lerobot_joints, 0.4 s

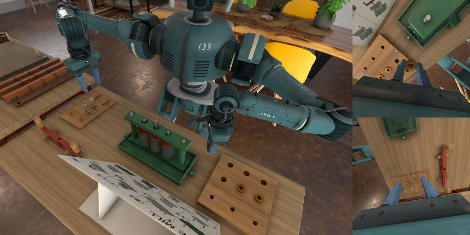R joints 132 79 -112 132 -72 99 -29, 308 -308 1026, 0 0 -100, 99 -16 0, 51. L joints 82 55 -76 132 91 -98 10, 332 186 949, 1 0 -100, -92 -39 -1, 28. Torso joints 358. Base. Camera 740 201 1475, -66 -24 -72, -38 92 5
{"right_j1.pos": 131.7, "right_j2.pos": 79.2, "right_j3.pos": -111.8, "right_j4.pos": 131.5, "right_j5.pos": -71.7, "right_j6.pos": 99.4, "right_j7.pos": -28.6, "right_grip.pos": 46, "left_j1.pos": 82.4, "left_j2.pos": 54.7, "left_j3.pos": -76.4, "left_j4.pos": 132.1, "left_j5.pos": 91.2, "left_j6.pos": -98.1, "left_j7.pos": 9.7, "left_grip.pos": 26, "t1.pos": 358.4, "forward.pos": 0.0, "left.pos": 0.0, "turn_left.pos": 0.0}

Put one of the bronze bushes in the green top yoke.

{"right_j1.pos": 132.8, "right_j2.pos": 79.2, "right_j3.pos": -112.8, "right_j4.pos": 131.5, "right_j5.pos": -71.6, "right_j6.pos": 99.3, "right_j7.pos": -28.7, "right_grip.pos": 46, "left_j1.pos": 92.4, "left_j2.pos": 37.9, "left_j3.pos": -75.9, "left_j4.pos": 127.8, "left_j5.pos": 101.1, "left_j6.pos": -100.9, "left_j7.pos": 16.8, "left_grip.pos": 0, "t1.pos": 357.8, "forward.pos": -0.2, "left.pos": 0.0, "turn_left.pos": 0.0}
